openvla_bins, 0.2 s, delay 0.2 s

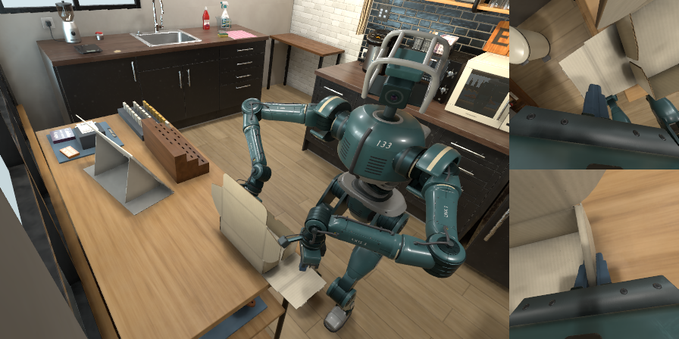R -74 191 1157, -47 86 20, -64 -49 59, 9. L 150 302 922, -9 79 61, 5 -61 79, 0. Base. Camera 875, 7 -80 -60

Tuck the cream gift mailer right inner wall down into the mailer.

128 128 128 128 128 128 19 141 153 125 132 82 91 1 128 128 128
